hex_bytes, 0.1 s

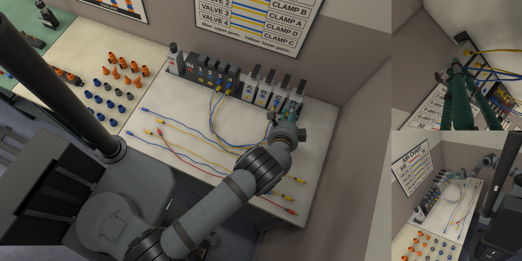R 327 880 477, 39 41 83, -16 91 -37, 27. Base. Camera 979, -4 91 41, 100 5 0

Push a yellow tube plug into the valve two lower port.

7FF7BE7958017E67F5CA5800800800
